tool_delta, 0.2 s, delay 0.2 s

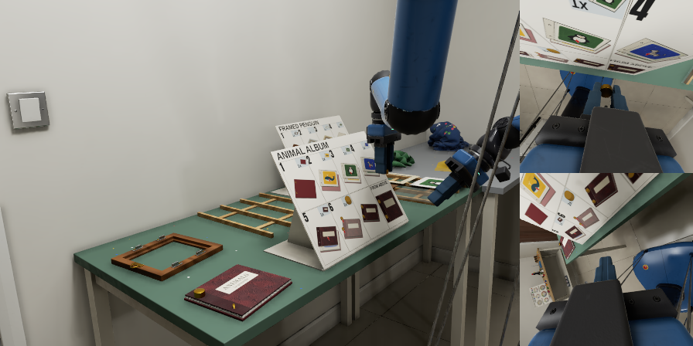R 407 300 986, -73 68 2, 63 67 39, 0. L 326 251 1136, 0 100 0, 71 0 70, 22. Base. Camera 433, -1 21 98, 100 5 0

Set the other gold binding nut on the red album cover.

R500500500500500500501 L500500500500500500478 B477594528
